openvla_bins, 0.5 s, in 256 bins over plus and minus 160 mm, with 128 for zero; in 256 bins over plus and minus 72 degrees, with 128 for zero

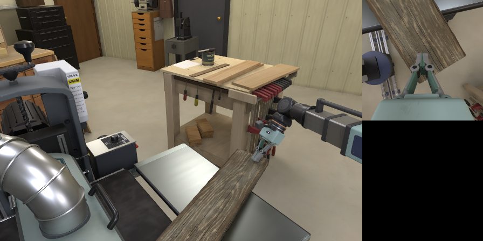R 295 147 1015, -50 85 17, -43 -42 80, 0. Base. Camera 1497, -2 -88 -47

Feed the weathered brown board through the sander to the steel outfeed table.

162 146 93 128 128 128 0 128 128 128
